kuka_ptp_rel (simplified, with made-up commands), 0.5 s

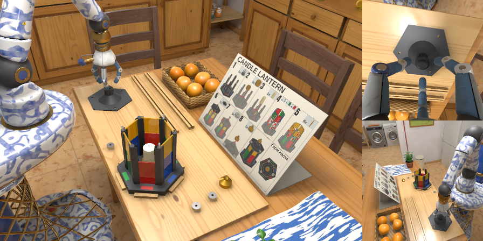R joints -4 20 -3 129 1 32 -42, 407 8 96, -1 0 -100, 74 67 -1, 55, tips 0 -35 147, 31 18 147, -31 18 147. Torso joints 500. Base. Camera -291 -900 763, 63 47 -61, 62 -79 3

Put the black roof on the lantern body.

PTP_REL {A1 0.53, A2 4.71, A3 0.39, A4 0.61, A5 0.31, A6 -5.31, A7 -0.44}
GRIP(17.6)
SET_thumb({thumb_x 0.0, thumb_y 24.6, thumb_z -7.8})
SET_index({index_x -27.0, index_y -15.7, index_z -10.8})
SET_middle({middle_x 27.1, middle_y -15.0, middle_z -10.8})
